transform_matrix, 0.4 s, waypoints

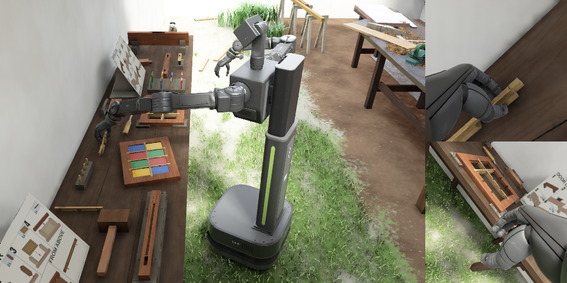R 397 -358 151, 0 0 -100, 70 72 0, 40, tips 13 13 105, 18 65 105, 4 66 105, -11 66 102, -23 68 92. L 691 402 28, 0 0 -100, -87 -49 -1, 14, tips 12 -25 105, 18 -52 106, 4 -53 105, -11 -51 102, -23 -49 92. Base. Camera -516 1563 1076, 38 -74 -55, -89 -46 2
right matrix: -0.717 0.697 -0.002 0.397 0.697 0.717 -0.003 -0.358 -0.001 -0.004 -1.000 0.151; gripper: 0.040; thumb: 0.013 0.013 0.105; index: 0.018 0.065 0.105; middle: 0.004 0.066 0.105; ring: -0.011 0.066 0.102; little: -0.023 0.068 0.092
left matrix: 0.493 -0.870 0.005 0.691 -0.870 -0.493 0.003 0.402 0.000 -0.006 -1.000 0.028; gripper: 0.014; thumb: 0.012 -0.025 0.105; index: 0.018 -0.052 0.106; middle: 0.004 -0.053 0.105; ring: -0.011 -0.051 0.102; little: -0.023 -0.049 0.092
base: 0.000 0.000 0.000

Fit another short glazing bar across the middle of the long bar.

right matrix: -0.715 0.699 0.005 0.397 0.699 0.715 0.001 -0.359 -0.003 0.004 -1.000 0.150
left matrix: 0.281 -0.958 0.054 0.681 -0.959 -0.282 -0.015 0.367 0.030 -0.048 -0.998 0.109; gripper: 0.001; thumb: 0.012 -0.035 0.102; index: 0.017 -0.046 0.104; middle: 0.003 -0.052 0.105; ring: -0.011 -0.049 0.102
base: 0.000 0.000 -0.001
